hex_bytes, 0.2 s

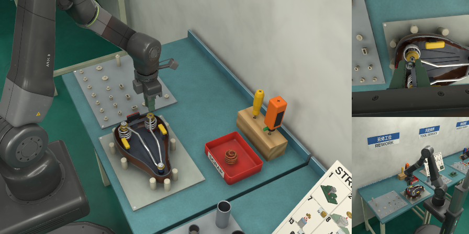R -98 855 890, 0 100 0, 45 0 -89, 16. Base. Camera 1002, -1 72 70, 100 1 0

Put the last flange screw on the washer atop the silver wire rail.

801833804800800800E85800800800
